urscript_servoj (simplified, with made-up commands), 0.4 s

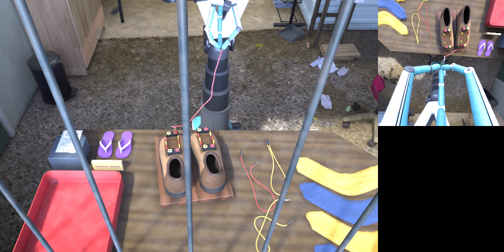R joints 123 39 -92 102 -62 102 12, 407 -90 1250, 0 0 -100, -58 -82 -1, 2, tips 0 -9 199, 4 4 199, -6 4 199. Torso joints 398. Base. Camera 1298 -305 1835, -69 8 -72, 14 99 -2
servoj([2.1386, 0.6767, -1.6009, 1.7882, -1.0809, 1.7758, 0.2023])
rq_move(253)
set_thumb([0.000, -0.009, 0.199])
set_index([0.004, 0.004, 0.199])
set_middle([-0.006, 0.004, 0.199])
set_torso([0.398])
set_base([0.000, 0.000, 0.0000])

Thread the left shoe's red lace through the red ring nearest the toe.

servoj([2.2563, 0.8897, -1.5427, 1.8391, -0.9909, 1.8945, 0.1527])
rq_move(255)
set_thumb([0.000, -0.002, 0.197])
set_index([-0.003, -0.002, 0.195])
set_middle([0.000, 0.000, 0.196])
set_base([0.000, 0.000, 0.0001])
